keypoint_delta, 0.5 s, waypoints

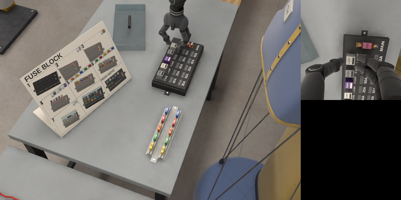R 113 1164 1161, 1 100 0, 94 -1 -35, 34, tips 0 -29 177, 15 28 178, -15 28 178. Base. Camera 1251, 0 81 58, 100 0 0

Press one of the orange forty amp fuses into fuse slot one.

R495480440513499495487499504t500506500i500494500m500494500 B500500500
